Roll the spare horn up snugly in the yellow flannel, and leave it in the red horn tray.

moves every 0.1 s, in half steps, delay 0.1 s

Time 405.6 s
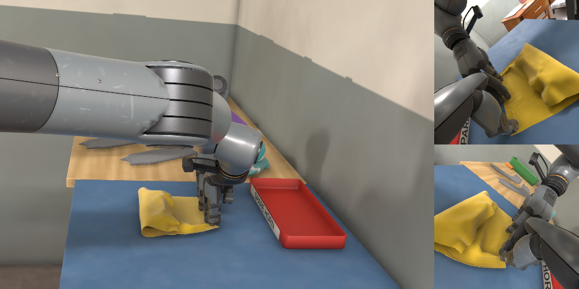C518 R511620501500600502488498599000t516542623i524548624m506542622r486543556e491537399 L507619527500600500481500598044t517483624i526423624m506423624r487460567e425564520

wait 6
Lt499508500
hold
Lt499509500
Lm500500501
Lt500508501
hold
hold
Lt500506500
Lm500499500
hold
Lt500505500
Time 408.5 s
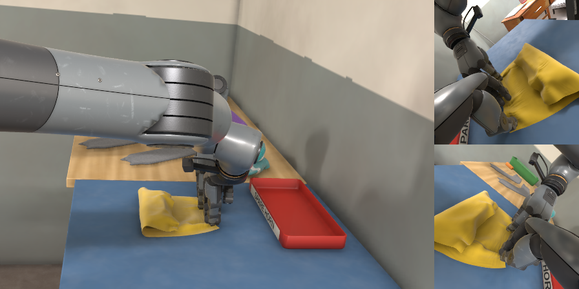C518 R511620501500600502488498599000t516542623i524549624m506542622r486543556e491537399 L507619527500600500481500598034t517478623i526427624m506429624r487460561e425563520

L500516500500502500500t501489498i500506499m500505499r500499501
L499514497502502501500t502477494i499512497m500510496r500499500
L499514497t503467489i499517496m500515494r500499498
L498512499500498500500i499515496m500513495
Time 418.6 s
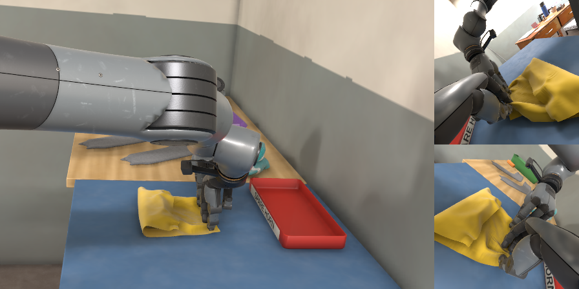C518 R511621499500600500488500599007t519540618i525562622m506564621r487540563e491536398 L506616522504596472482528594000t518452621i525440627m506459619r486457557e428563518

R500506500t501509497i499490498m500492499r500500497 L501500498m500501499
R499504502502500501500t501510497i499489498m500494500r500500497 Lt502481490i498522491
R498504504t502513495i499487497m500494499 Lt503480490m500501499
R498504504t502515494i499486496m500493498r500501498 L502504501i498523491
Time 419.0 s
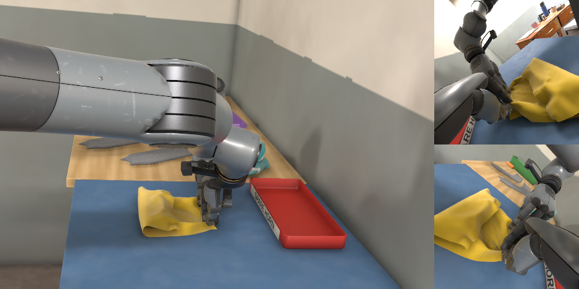C518 R511621499500600502488498599000t518546617i525557622m506554620r487540559e491537398 L506616522505596472482528594000t518452621i525440627m506460619r486457557e428563518

R498502504500500500500t502517493i499485495m500492497 Lt503479489m500502499
R498502504t503518492i499485494m500491497r500501499 L501500498
R498502504t503518491i499484494m500490496r500501499 L501500498t503478489i498524491
R496500505t503519490r500501499 Lt503478488i498524490
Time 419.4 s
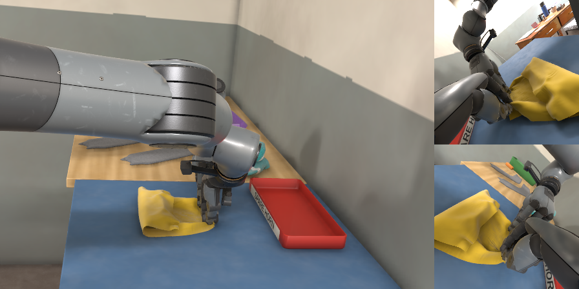C518 R511621501499600502488498599000t518546619i524555623m506552621r487541558e491537399 L507617522504596472482528594000t518452621i525440627m506460619r486457557e428563518

R496500505t503520490i499484494m500490495r500501499e497494507 Lt503477487i498525490m500503498
R498500504i499483493e497494507 L501502498t503476487
R497500503t503519490m500489494
R496500505t503520490i499483492 Lt504475486i498526489m500504498
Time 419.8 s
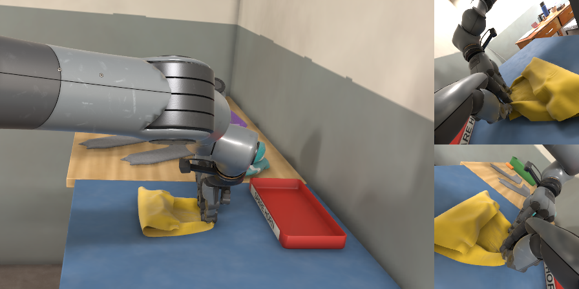C518 R510621502500600502488498599000t518547619i524554624m506551622r486543556e491536400 L507617521504596472482528594000t518452621i525440627m506460618r486457557e428563518

Ri499482492m500489494
Lt504474485
Rt503521489 Lm500504497
Rm500489494
hold
Ri498481492
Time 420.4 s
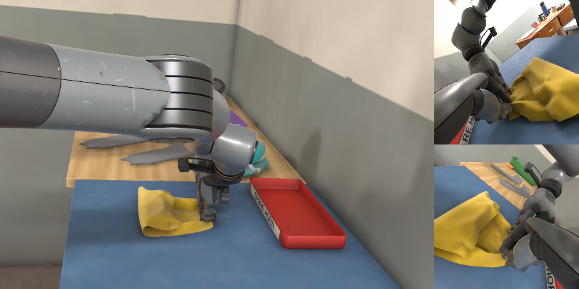C518 R509620502500600502488498599000t517547620i524554625m506550623r486543556e490536400 L507617521504596472482528594000t517452621i525440627m506461618r486457557e428563518

Rt504522488m500488493
hold
R500498500 L498498499
R491486501t504523488m500488493 L489488500
R480470501i498481491 L478474500
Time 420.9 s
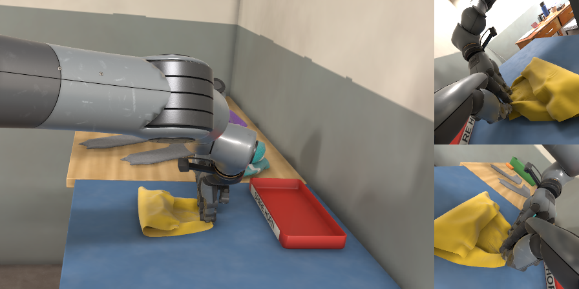C518 R509620502500600502488498599000t517547620i524553625m506550623r486543556e490536400 L506617521504596472482528594000t517452621i525440627m506461618r486457557e427563518

R472458499498500499500 L472464499
R468454498i498480491 L468462498
R471462497t504524487e503454499 L472468499
R479474498 L480476501
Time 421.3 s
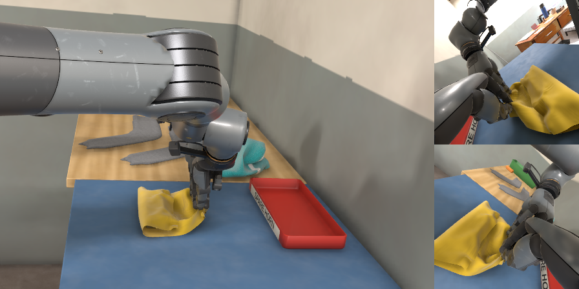C518 R504612502500600501488499599000t517547620i524553625m506550623r486543556e492527399 L501610521505596472482528594000t517452621i525440627m506461618r486457557e418566523

R489484500m500487493 L491486501
hold
R500500500m500487492
hold
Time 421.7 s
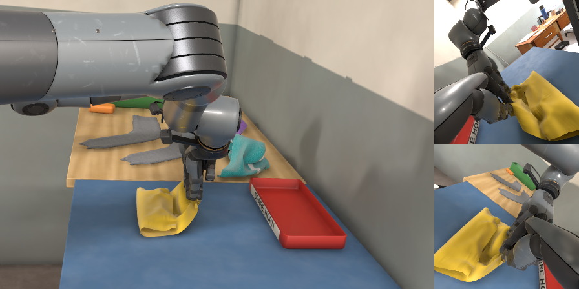C518 R501608502500600501488499599000t517547621i524553625m506549623r486543556e492522399 L498607521505596472482528594000t517452621i525440627m506461618r486457557e415567525

R496500500i498480491 L496498498
R477492497 L478492495
R455484493 L457486493
R442484489 L441484491
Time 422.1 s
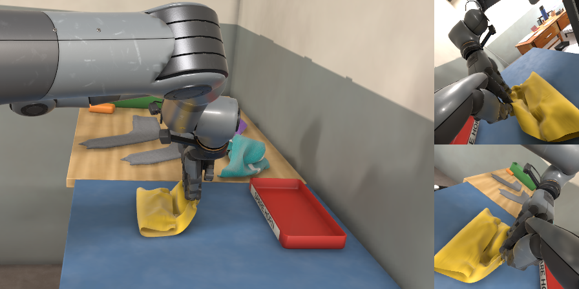C518 R499608502500600501488499599000t517547621i524553625m506549623r486543556e492521398 L497606521504596472482528594000t517452621i525440627m506461618r486457557e412567525

R435494489e481442516 L434492488
R436510487e476450522 L435508489e428512512
R443524487e492490510 L443522492e437510507
R454532490e510528496 L457532493e452510500
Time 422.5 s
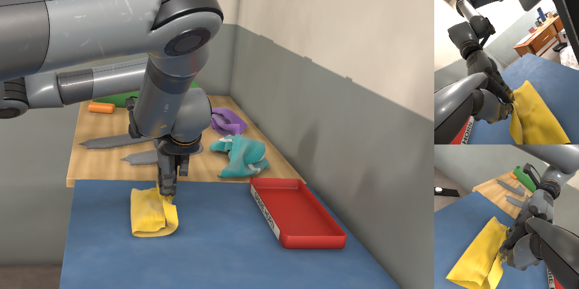C518 R486607500500600501488499599000t517547621i524553625m506549623r486543556e488509401 L483605519505596473482528594000t517452621i525440627m506461618r486457557e397571529

R470534494499500502500e515544491 L471534492
R486520497e509528493 L487520495
R496506498e504510495
Re502500496
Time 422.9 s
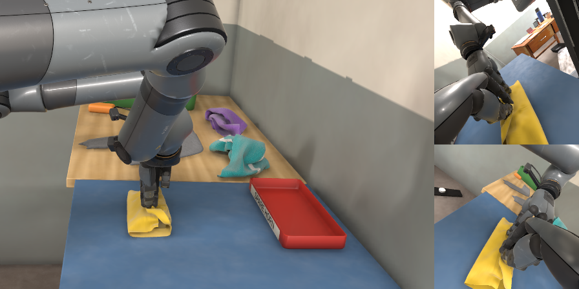C518 R479613499500600501488499599000t517546621i524553625m506549623r486543556e490515400 L476611518504596472482528594000t517452621i525440627m506461618r486457557e390573528

R500500500
R497500501 L498500499
R490498498 L492498499
R480494496 L484494498
